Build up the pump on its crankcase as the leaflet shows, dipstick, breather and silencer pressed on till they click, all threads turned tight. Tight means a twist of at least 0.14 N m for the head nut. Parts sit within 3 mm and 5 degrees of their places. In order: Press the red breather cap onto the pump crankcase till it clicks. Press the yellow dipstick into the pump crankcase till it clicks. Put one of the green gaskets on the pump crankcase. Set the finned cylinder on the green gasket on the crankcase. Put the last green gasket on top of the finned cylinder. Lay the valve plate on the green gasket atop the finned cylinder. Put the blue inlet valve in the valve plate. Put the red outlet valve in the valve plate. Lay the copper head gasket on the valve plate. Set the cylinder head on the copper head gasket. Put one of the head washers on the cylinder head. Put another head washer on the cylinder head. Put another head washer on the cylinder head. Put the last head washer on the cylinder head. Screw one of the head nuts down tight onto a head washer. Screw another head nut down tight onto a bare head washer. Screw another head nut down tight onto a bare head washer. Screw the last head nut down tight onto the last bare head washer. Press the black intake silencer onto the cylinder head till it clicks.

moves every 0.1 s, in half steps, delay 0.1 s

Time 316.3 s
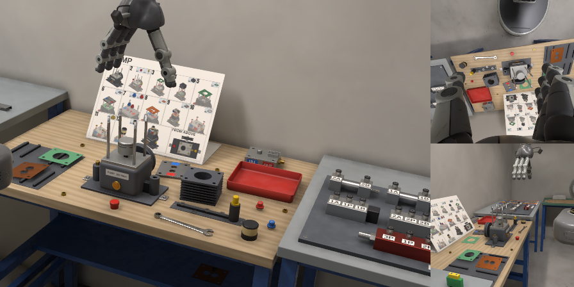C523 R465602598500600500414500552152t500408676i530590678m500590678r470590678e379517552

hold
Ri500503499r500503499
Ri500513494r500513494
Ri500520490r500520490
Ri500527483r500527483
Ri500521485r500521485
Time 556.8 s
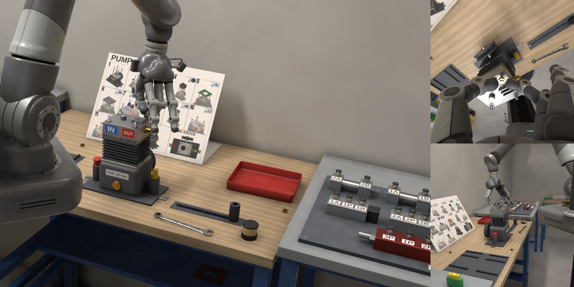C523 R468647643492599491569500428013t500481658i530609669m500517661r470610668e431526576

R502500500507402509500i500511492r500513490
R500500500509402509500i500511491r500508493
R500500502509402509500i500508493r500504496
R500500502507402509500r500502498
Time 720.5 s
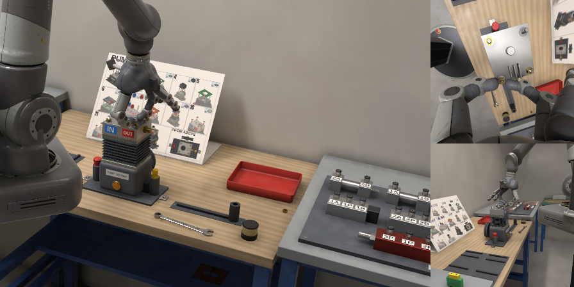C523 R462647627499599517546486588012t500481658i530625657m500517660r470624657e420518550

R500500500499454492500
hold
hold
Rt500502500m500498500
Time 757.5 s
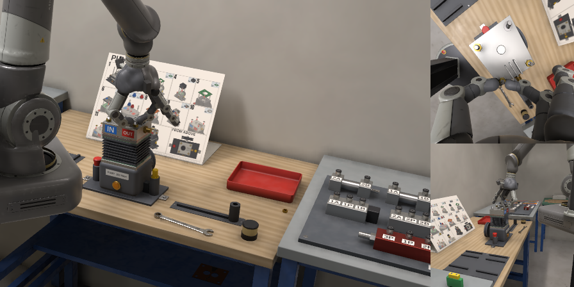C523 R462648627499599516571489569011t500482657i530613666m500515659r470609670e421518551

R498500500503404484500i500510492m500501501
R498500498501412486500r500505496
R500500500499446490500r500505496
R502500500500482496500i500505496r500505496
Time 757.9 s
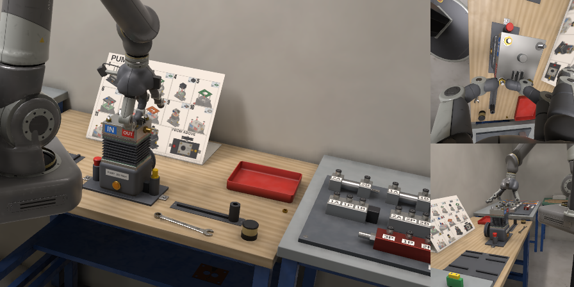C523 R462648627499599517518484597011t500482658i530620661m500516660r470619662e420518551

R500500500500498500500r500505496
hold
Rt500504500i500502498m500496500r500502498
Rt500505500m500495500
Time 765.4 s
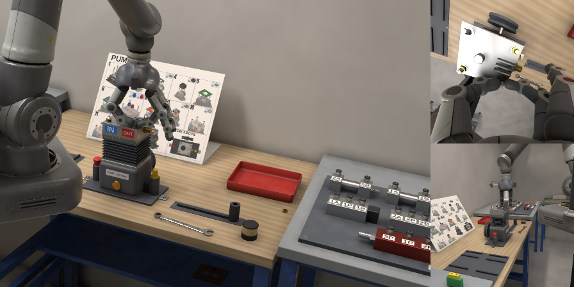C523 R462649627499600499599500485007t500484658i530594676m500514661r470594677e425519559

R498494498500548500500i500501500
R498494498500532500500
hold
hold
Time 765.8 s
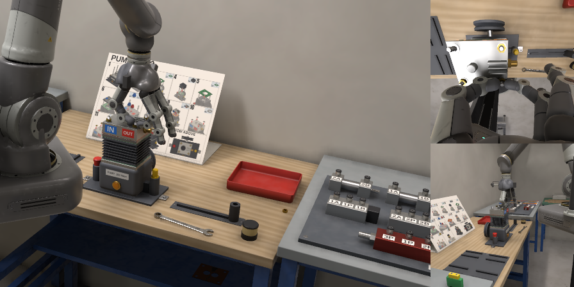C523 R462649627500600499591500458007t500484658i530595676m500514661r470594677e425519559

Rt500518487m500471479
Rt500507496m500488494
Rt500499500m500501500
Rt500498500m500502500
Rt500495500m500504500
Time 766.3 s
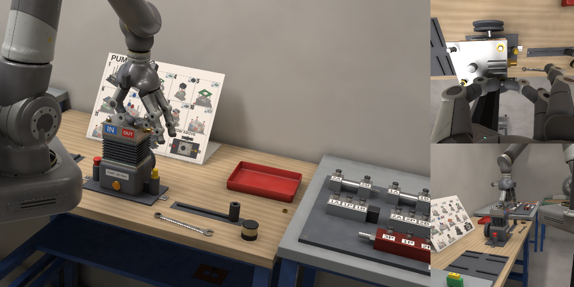C523 R462649627500600499591500458006t500484658i530595676m500514661r470594677e425519559

Rt500494500m500505500
Rt500494500i500514493m500505500r500514493
Rt500497500i500520489r500520489
Ri500519488r500520488
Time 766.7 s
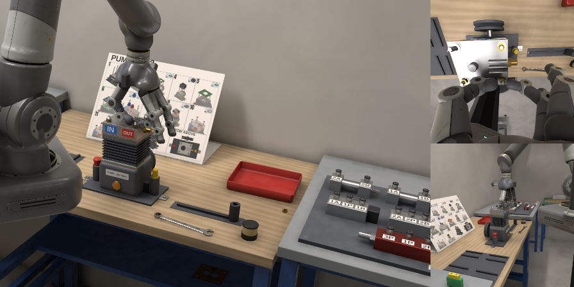C523 R462649627500600499591500458018t500478658i530602673m500519661r470602673e424519559

Ri500515489r500516489
Ri500511491m500500499r500511491
Ri500508494r500507494
Rr500504497
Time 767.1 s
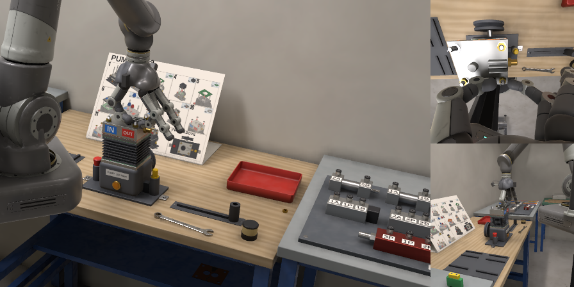C523 R462649627500600499591500458019t500477658i530621660m500520660r470621661e425519559

Rr500503497
Rr500503497
Rr500502498
R500500500500498500500t500501500i500500499m500499500
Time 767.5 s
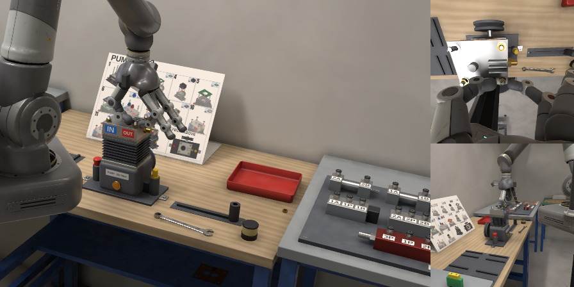C523 R462649627500600499591500458019t500477658i530624657m500520660r470623658e425519559

R500500500500492500500
R500500500500460500500i500501499
R500498502500422500500
R500498502500402500500
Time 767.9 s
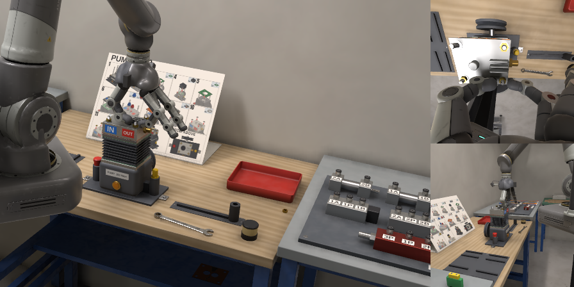C523 R462649627500600499598500479018t500478658i530625656m500519660r470624657e425519559

R500498500500402500500
R500502500500430500500
R500508500
R500510500500496502500
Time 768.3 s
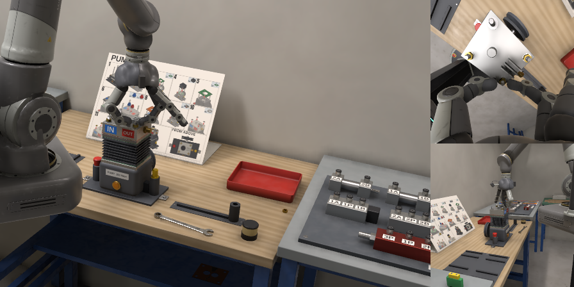C523 R462649627501600499593500538017t500478658i530625657m500519659r470624657e425519559

Rm500501501
R500502500500500500500
hold
hold
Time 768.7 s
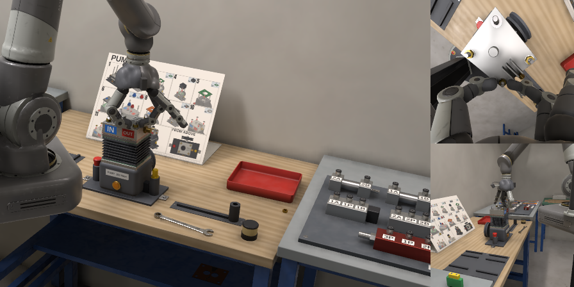C523 R462650627500600499592500538018t500478658i530625657m500519660r470624657e425519559

Rt500505500m500496500
Rm500495500
Rm500501500
Rt500504500m500502500
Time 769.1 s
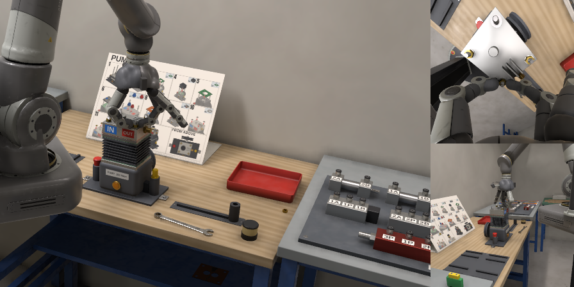C523 R462650627500600499593500538012t500483658i530625657m500518660r470624657e425519559

Rt500499499m500498499
Rt500507495i500496504m500483492r500496504
Rt500515490i500493506m500471482r500493506
Rt500520487i500493506m500467476r500493506
Ri500492506m500468477r500492506
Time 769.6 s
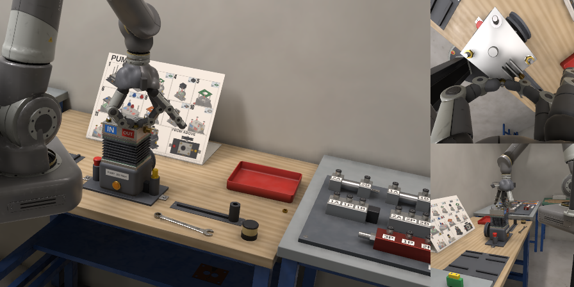C523 R462650627500600499593500538008t500484657i530619662m500515659r470619662e426519559

Rt500521486i500492506m500467476r500492506
Ri500492506r500492506
Ri500492505m500466475r500492505
Ri500492505r500492505
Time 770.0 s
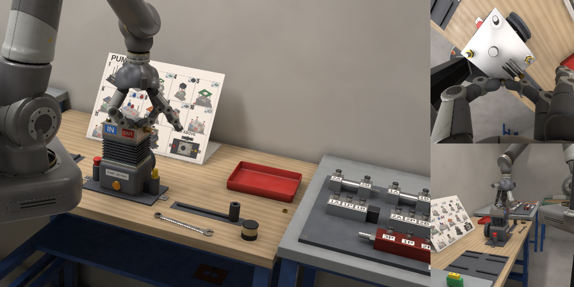C523 R462650627500600499593500538007t500484657i530609669m500515660r470609669e425519559

Rt500521485i500493504r500493504
Ri500493504r500493504
hold
R500502500500506500500i500495502r500496502
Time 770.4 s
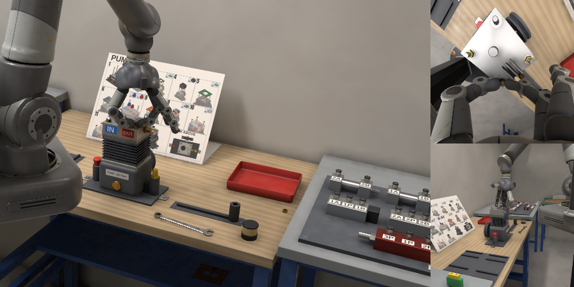C523 R462650627500600499593500538007t500484657i530601674m500515660r470601674e425519559

R500498500500524500500
R500494500500542500500i500497501r500498501
R500494500500548500500i500496501r500498501
R500496500500542500500
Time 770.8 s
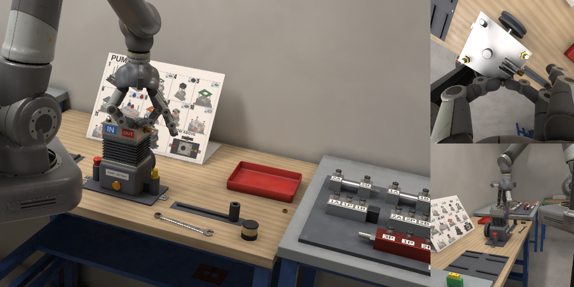C523 R462649627500600499599501512007t500484658i530596675m500514661r470598675e425519559

R500496500500524498500
hold
hold
Rt500519486m500469476r500499500
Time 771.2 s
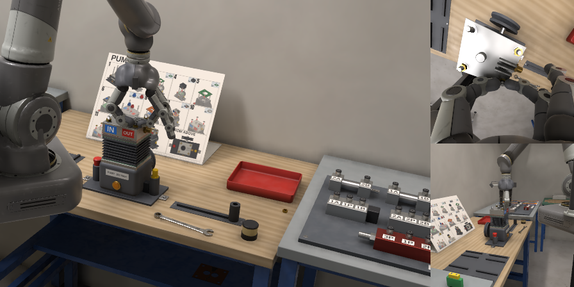C523 R462649627500600499600500502007t500484658i530594676m500514661r470597676e425519559

Rt500509494m500484491
Rt500499500m500500501r500501500
Rt500498500m500502500r500501500
Rt500496500m500504500
Rt500495500m500505500
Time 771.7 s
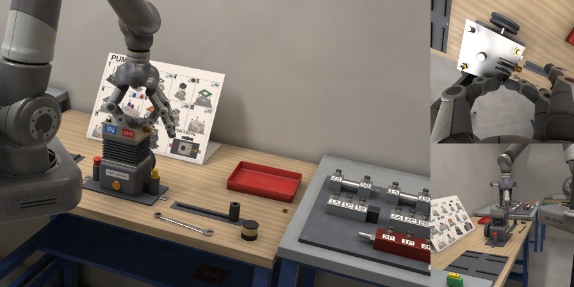C523 R462649627500600499600500502010t500483658i530594676m500516661r470598676e425519559

Rt500494500i500512495m500505500r500510494
Rt500496500i500520489r500515491
Rr500516490
Ri500516489r500515489
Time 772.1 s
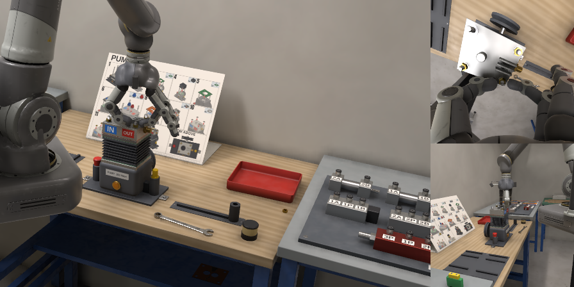C523 R462649627500600499600500502019t500478657i530610667m500520661r470611668e425519559

Ri500513491m500500499r500512490
Ri500509493r500509493
Ri500504496r500505496
Ri500502498
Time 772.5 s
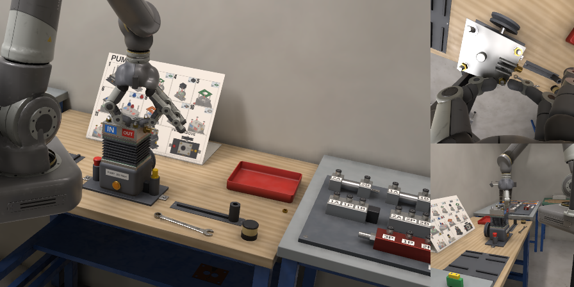C523 R462649627500600499600500502019t500477658i530623658m500520660r470625657e425519559

hold
Rt500501500
R500498500500502500500r500503497
R500496500500504500500
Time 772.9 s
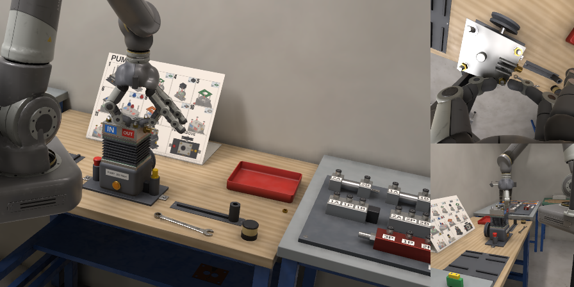C523 R462649627500600499600500501019t500478657i530624657m500520660r470622660e425519559

R500496498500504500500
R500498498500504500500r500504496
R500504500
R500510500
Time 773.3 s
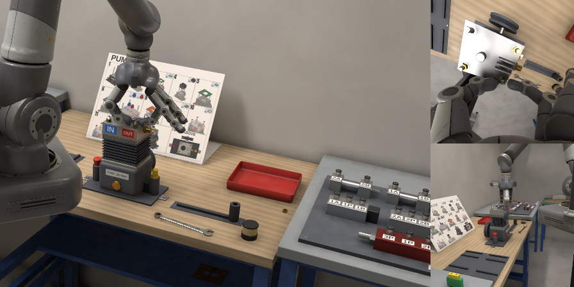C523 R462648627500600499600500498019t500478657i530624657m500520660r470622659e425519558

R500510500
Rr500503497
R500502500
Rr500504496
Rm500500501
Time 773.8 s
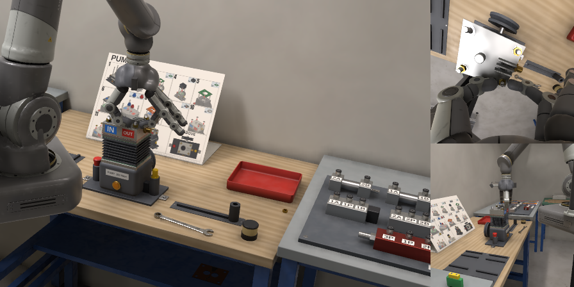C523 R462650627500600499600500499018t500478658i530624657m500520660r470621660e425519559

Rt500500501
Rt500501501m500499501r500503497
Rt500504500m500495500
Rt500505500
Rm500495500
Rt500503500m500500501
Rt500500501m500501500
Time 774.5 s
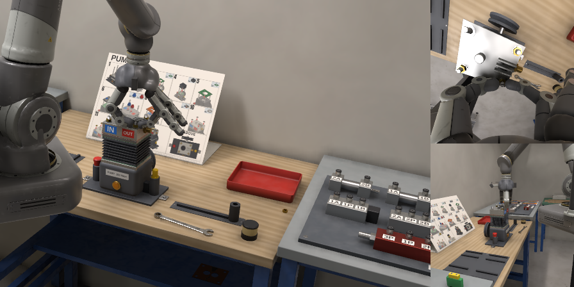C523 R462650627500600499600500499010t500483658i530624657m500516660r470621661e425519559

Rt500504497i500498502m500490495r500503497
Rt500512492i500493506m500477486r500499500
Rt500519487i500493506m500467476r500496503
Rt500520487i500492506m500467476r500494504
Rt500521486i500492506m500466475r500496503
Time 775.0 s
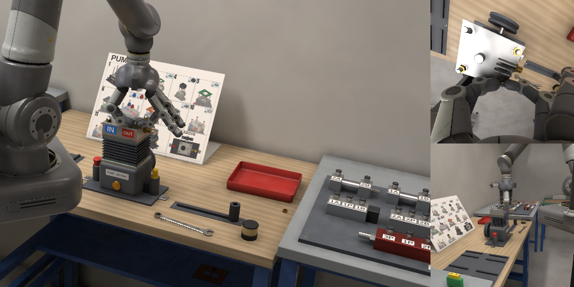C523 R462650627500600499600500499008t500483657i530617663m500514659r470612667e425519559

Ri500492506r500498502
Ri500492505
Ri500492505r500499500
Ri500492505
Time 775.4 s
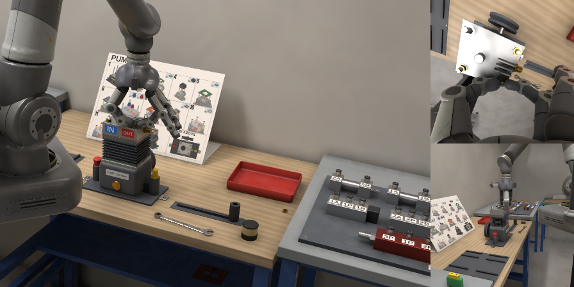C523 R462650627500600499600500499007t500484657i530607670m500514660r470608670e425519559

Ri500492505r500497502
R498502500500502500500i500493504r500494503
R498500500500514500500
R498498498500532500500
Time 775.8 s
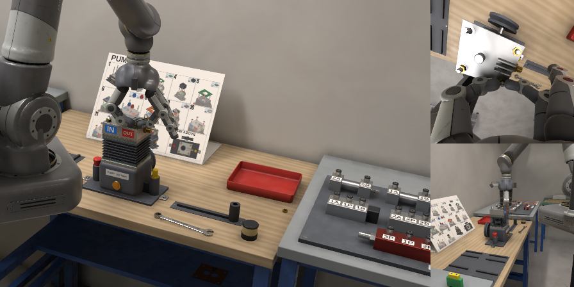C523 R462650627500600499600500494007t500484658i530599675m500514660r470602673e425519559

R498496498500542500500t500521485m500466474r500495502
R498494498500544500500
R500494498500544500500i500499500r500495502
R498494498500544500500
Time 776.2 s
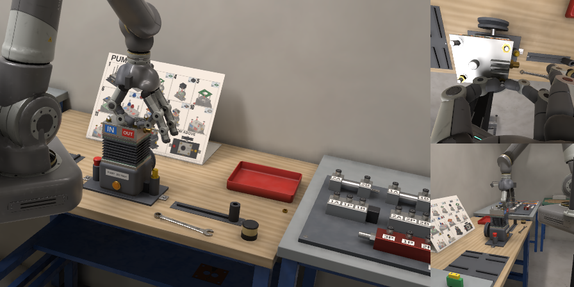C523 R462649627500600499593500463007t500484658i530598675m500514661r470597675e425519559

R498494498500532500500
Rt500521484i500498501m500466472r500498501
hold
hold
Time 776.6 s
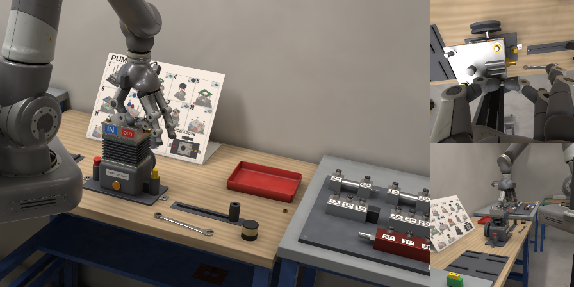C523 R462649627499600499587500450007t500484658i530595676m500514661r470594676e425519559

Rt500515490m500476484
Rt500504498i500501500m500493497r500501500
Rt500499500m500501500
Rt500497500m500502500
Rt500495500m500504500
Rt500494500i500503498m500506500r500503498
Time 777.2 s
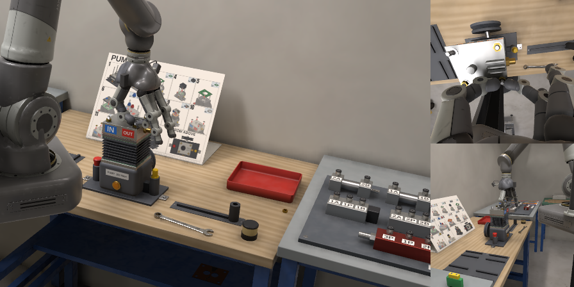C523 R462649627499600499587500450009t500483658i530597676m500515661r470596676e425519559

Rt500495500i500513492m500506500r500515491
Rt500497500i500516491m500503500r500519489
Rt500499500i500516490r500520488
Ri500514490r500515490
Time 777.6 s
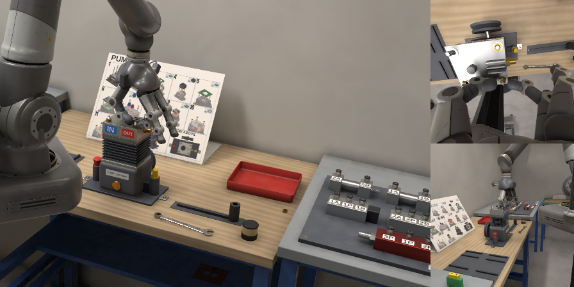C523 R462649627499600499587500450020t500478658i530611668m500520661r470612667e425519559

Ri500506495m500500499r500509493
Ri500505496r500505496
Ri500505496
Rr500502498
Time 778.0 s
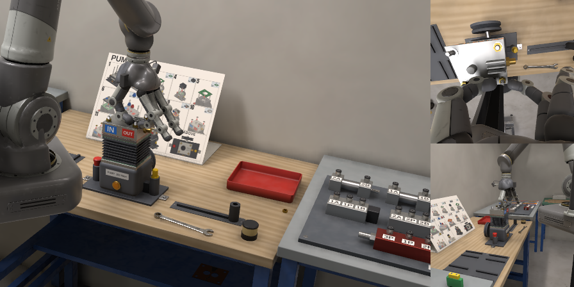C523 R462649627499600499587500450020t500477658i530619662m500520660r470623659e425519559

Ri500505496
Rt500501500i500504496m500499500
R500500500500498500500r500503497
R500500500500484500500
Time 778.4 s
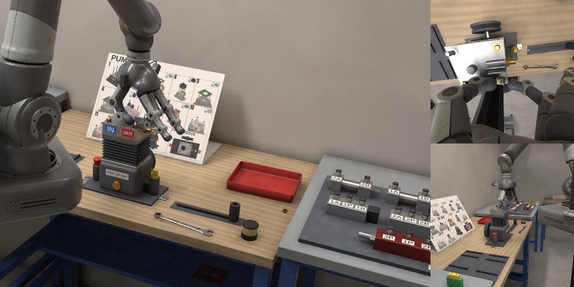C523 R462649627499600499587500450019t500478658i530623658m500520660r470622659e425519559

R500498502502448500500
R500498502502416500500
R500498500500404500500
R502498500500404500500
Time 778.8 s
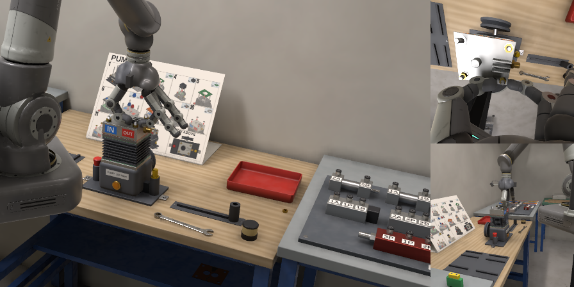C523 R462648627500600500600500494018t500478658i530625657m500519660r470622659e425519558

R500500502500422500500
R500506500500460500500
R500510500
hold
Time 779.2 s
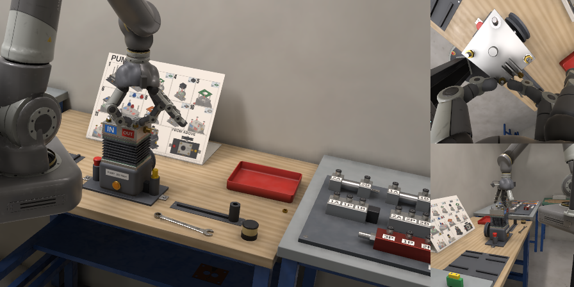C523 R462649627500600500592500538018t500478658i530625657m500519660r470622659e425519559

R498504500
Rm500501501
hold
hold
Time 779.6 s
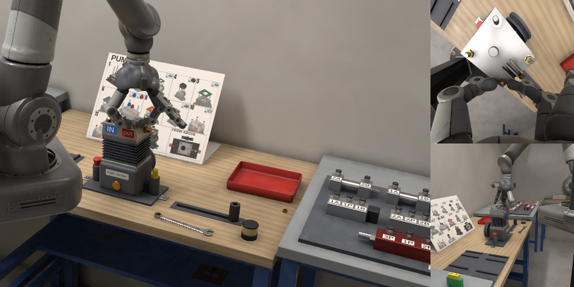C523 R462650627500600500593500538018t500478658i530625657m500519660r470622659e425519559

Rt500505500m500496500r500503498
hold
Rm500499500
Rt500503500m500501500
Rt500503500
Rt500501499i500499501m500495498
Rt500509494i500495505m500481490r500495505
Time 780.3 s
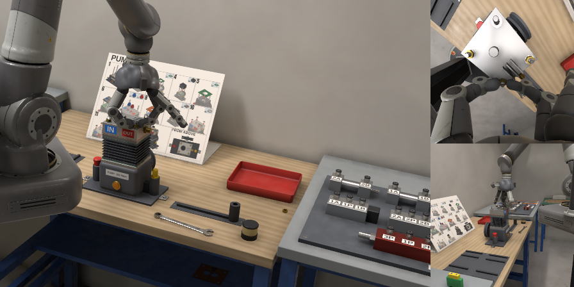C523 R462650627500600500593500538011t500484658i530625657m500518660r470624657e425519559

Rt500516488i500493506m500470480r500493506
Rt500519486i500493506m500468477r500493506
Rt500521486i500492506m500467477r500490508
Rt500519488i500492506m500469480r500493505
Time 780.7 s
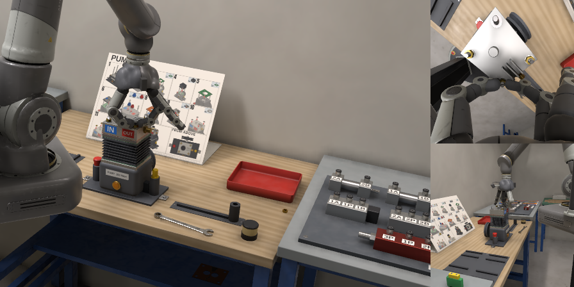C523 R462650627500600500593500538008t500485657i530618663m500516659r470615665e425519559

Rt500521486i500492506m500467476
Rt500521485i500492505r500497502
Ri500493505m500467475r500496502
Ri500494503r500496502
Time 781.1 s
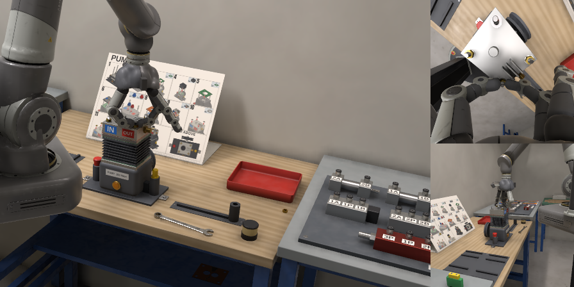C523 R462650627500600500593500538007t500485657i530607670m500515660r470609670e425519559

Ri500496502r500496502
R500500500500508500500i500499500r500495503
R500498500500524500500i500496502r500494503
R500496500500538500500
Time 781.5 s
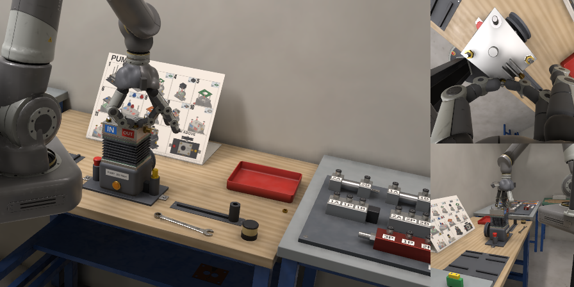C523 R462650627500600500594500533007t500485658i530603673m500515660r470603673e425519559

R500494500500542500500
R500494500500542498500i500497501r500497501
R500494500500542498500
R500494500500534500500i500497501r500497501
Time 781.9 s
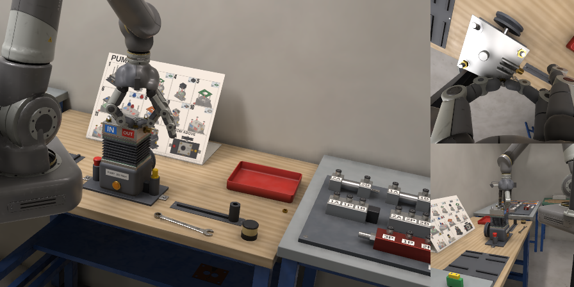C523 R462649627500600499600500502007t500485658i530598675m500515660r470597675e425519559

R500494498500518500500
hold
hold
R500494498500514500500
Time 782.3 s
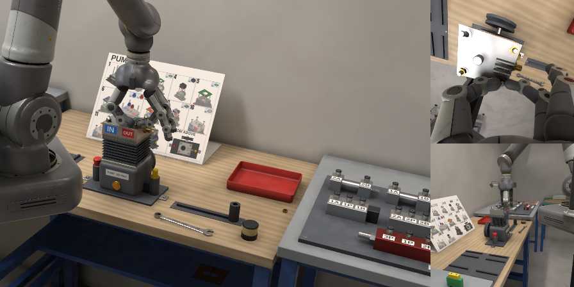C523 R462649627500600499599500490007t500485658i530596676m500515660r470595676e425519559

R500494498500530500500
R500494498500538500500
R500494498500538500500
R500494498500536500500
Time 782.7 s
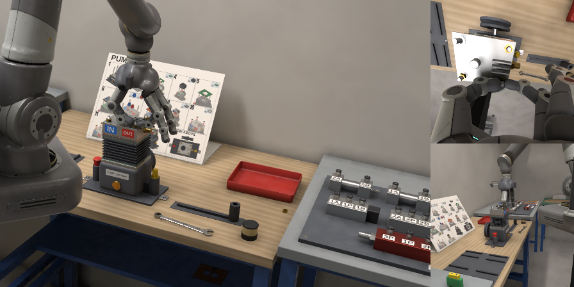C523 R462649627500600499595500468007t500485658i530596676m500515660r470595676e425519559

R500494498500534500500
R500494498500522500500
hold
hold
